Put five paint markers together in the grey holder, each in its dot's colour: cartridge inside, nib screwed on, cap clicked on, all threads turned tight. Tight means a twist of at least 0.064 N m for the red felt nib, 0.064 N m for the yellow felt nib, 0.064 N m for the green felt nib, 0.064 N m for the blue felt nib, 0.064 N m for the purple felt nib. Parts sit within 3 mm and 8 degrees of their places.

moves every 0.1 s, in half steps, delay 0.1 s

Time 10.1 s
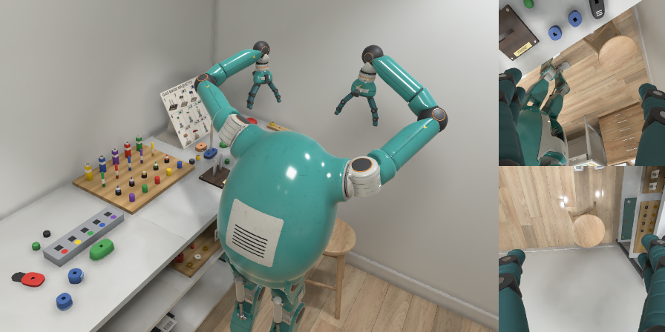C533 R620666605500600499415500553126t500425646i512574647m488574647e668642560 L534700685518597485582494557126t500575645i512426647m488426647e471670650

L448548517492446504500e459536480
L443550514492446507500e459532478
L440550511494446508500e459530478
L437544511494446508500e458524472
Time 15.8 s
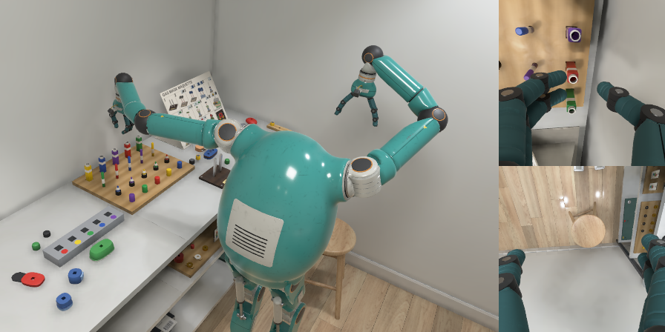C533 R620666605500600500415500553126t500425646i512574647m488574647e668641559 L379732663485599508413483547034t500527645i512475646m488475646e425685595

L514510521
L516532528500502500500
L513554526500502500500
L509568517
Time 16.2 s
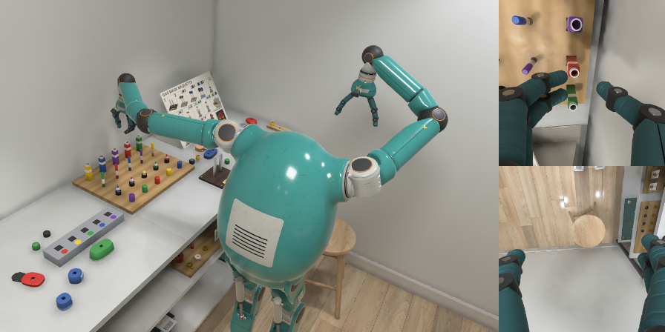C533 R620666605500600500415500553126t500425646i512574647m488574647e668641559 L381737668485599508414483548032t500525645i512476646m488476646e426687599

L505562507502502501500
L502546501
L500524500
hold
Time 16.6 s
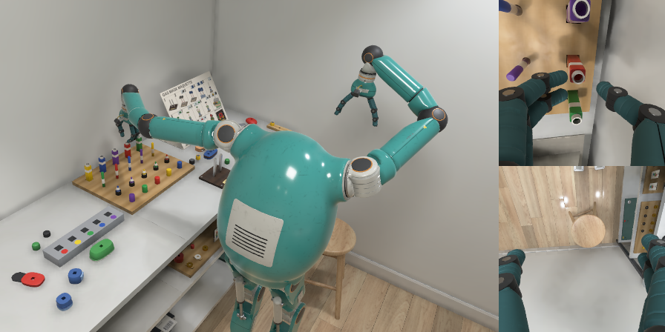C533 R620666605500600500415500553126t500425646i512574647m488574647e668641559 L382749670485598508415483549032t500525645i512476646m488476646e427692599

hold
L501518498
L501538498
L500554500
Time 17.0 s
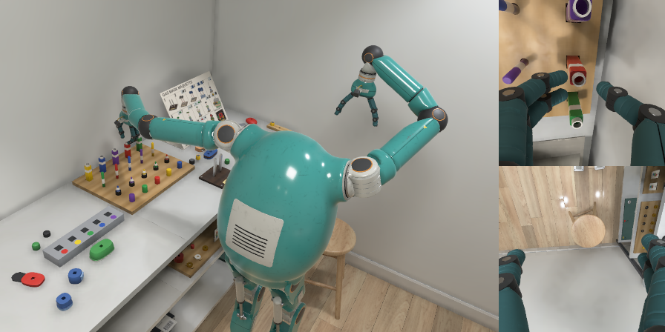C533 R620666605500600500415500553126t500425646i512574647m488574647e668641559 L383752669485598508415483549032t500525645i512476646m488476646e427694599

L500560500
L500552500
L500536500
L500518500
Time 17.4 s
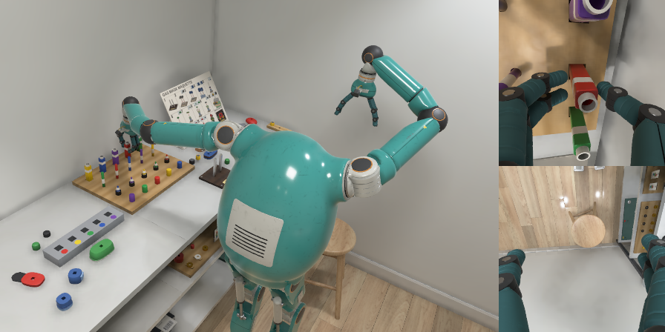C533 R620666605500600499415500553126t500425646i512574647m488574647e668641559 L383763669485598508415483549032t500525645i512476646m488476646e428699600

hold
hold
L500500500
Lt500496500i500504500m500504500
L500502500t500495500i500505500m500505500
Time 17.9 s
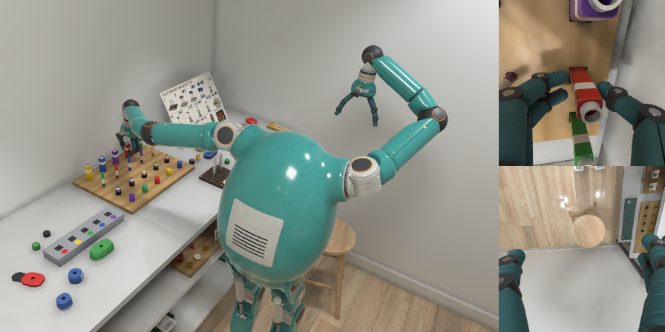C533 R620666605500600500415500553126t500425646i512574647m488574647e668641559 L383765669485598509415483549031t500525645i512477646m488477646e428699600

Lt500495500
Lt500495500i500505500m500505500
Lt500495500i500505500m500505500
Lt500495500i500505500m500505500
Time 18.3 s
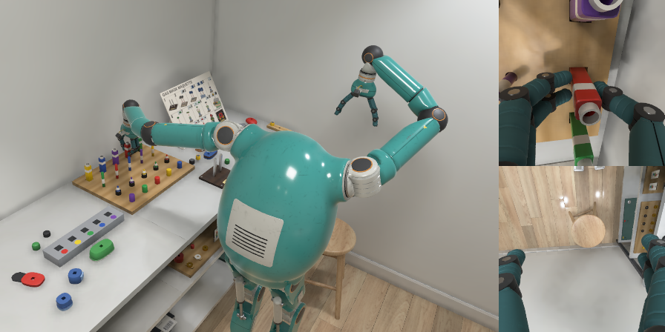C533 R620666605500600500415500553126t500425646i512574647m488574647e668641559 L383765669485598509415483549020t500519646i512482647m488482647e429699600

L500498500t500498499i500501499m500501499
L500486500t500494497i500503498m500503498
L500470500t500490495i500507497m500506497e496492499
L500450497t500489496i500508497m500508497
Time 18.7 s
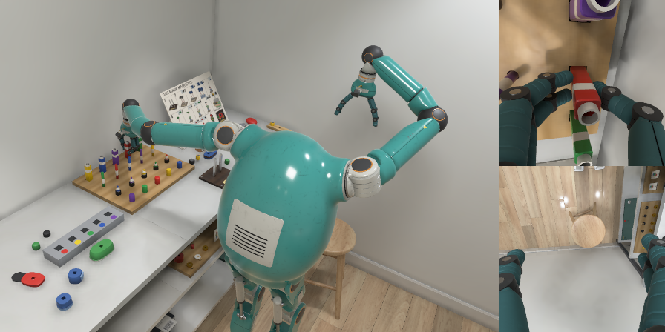C533 R620666605500600500415500553126t500425646i512574647m488574647e668641559 L383760669485598509415483549017t500517645i512483646m488483646e428698600

L499434492498500499500t500491497
L498418480
L496410463
L493418441500500497500
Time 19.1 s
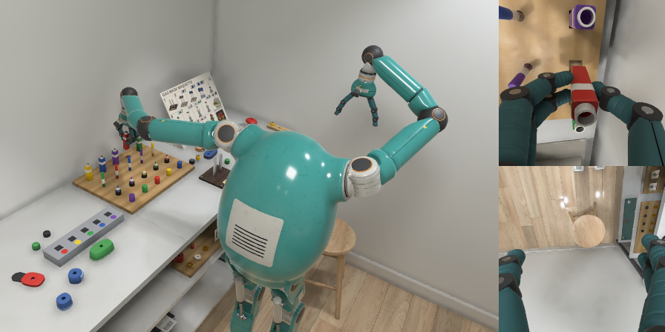C533 R620666605500600499415500553126t500425646i512574647m488574647e668641559 L382744665485599508414483549017t500517645i512483646m488483646e425690594

L490434423e482482427
L485458406e484496418
L484476398498500499500e489502412
L483494392
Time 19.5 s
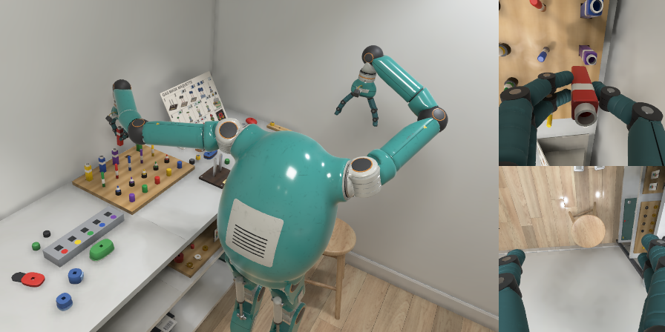C533 R620666605500600499415500553126t500425646i512574647m488574647e668641559 L379734645486599508414484549017t500517645i512483646m488483646e421688575

L483504392497502498500
L485508391
L485510394500500497500
L485510394500500497500
